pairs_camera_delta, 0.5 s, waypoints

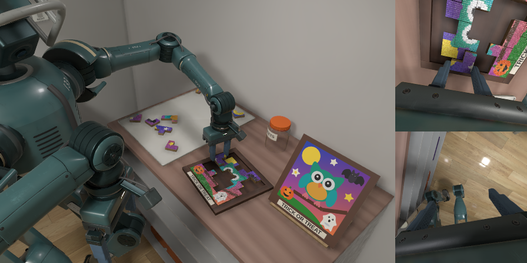R -148 186 585, -1 79 61, -20 60 -77, 110. L 75 79 1076, -1 79 61, -88 29 -38, 44. Base. Camera 756, 1 -79 -61

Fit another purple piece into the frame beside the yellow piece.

R: position x=+0 y=+0 z=+0 | L: position x=+2 y=+5 z=+3 grip=-3 | base forward=+0 left=+0 turn_left=+0.0
